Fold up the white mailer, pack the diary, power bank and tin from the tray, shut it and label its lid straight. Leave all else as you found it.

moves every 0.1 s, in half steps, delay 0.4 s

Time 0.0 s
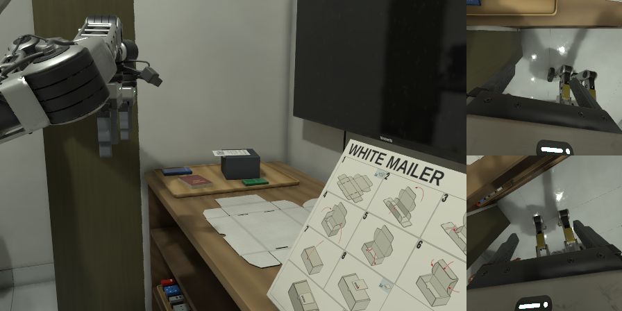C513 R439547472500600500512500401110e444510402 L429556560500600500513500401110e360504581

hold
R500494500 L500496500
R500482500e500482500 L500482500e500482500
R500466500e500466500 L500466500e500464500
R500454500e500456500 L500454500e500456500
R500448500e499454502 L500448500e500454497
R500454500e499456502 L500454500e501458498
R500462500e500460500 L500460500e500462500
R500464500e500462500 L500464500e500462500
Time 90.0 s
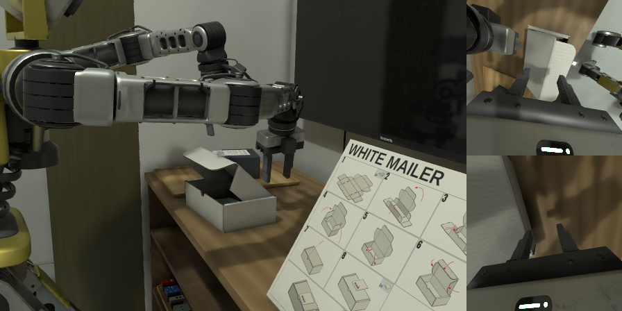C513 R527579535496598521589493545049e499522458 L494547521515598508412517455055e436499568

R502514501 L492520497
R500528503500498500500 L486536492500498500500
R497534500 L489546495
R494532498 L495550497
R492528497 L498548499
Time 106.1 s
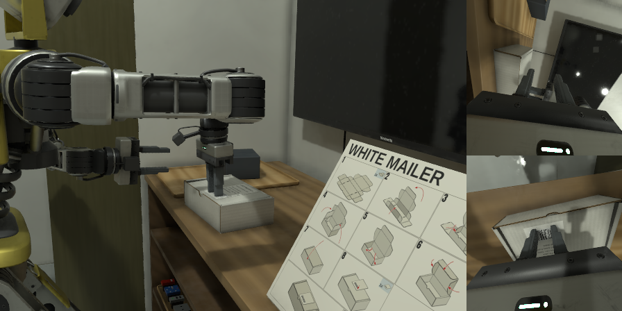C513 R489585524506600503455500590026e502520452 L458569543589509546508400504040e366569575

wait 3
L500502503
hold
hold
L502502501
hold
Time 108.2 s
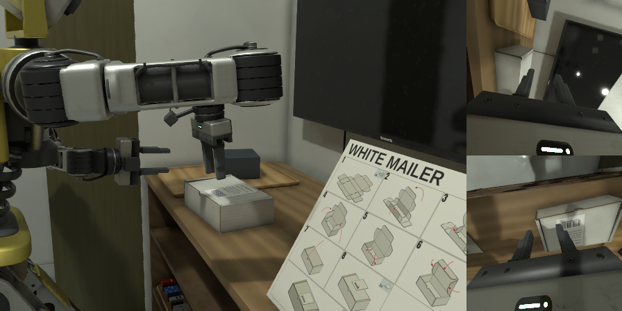C513 R490567499510599506455499589050e506509424 L458569543589509546508400504040e365568575

hold
hold
hold
hold
hold
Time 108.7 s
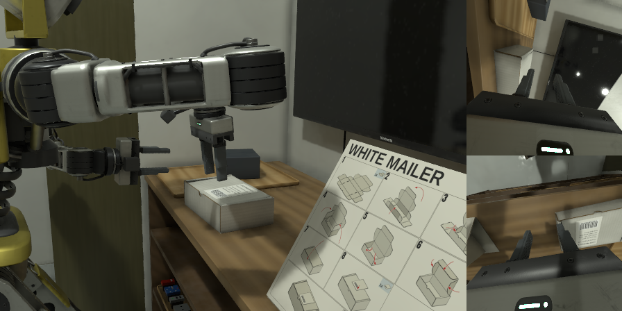C513 R490565488510599505455500589050e505508416 L458569543589509546508400504040e365568575

hold
hold
hold
hold
hold
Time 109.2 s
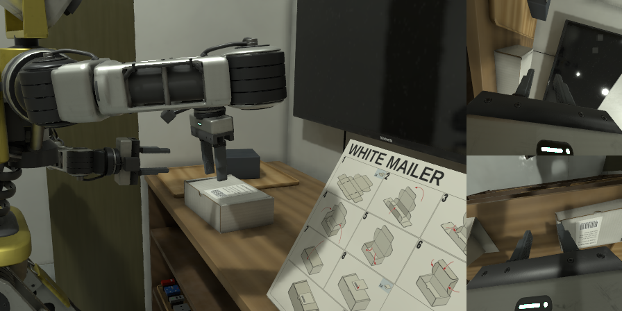C513 R490565488510599505455500589050e505508416 L458569543589509546508400504040e365568575

hold
hold
hold
hold
hold
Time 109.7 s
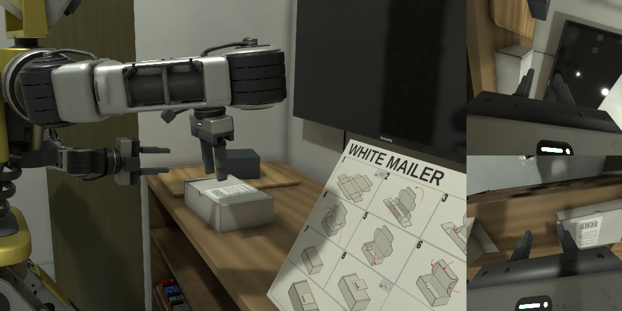C513 R490565488510599505455500589050e505508416 L458569543589509546508400504040e365568575

done
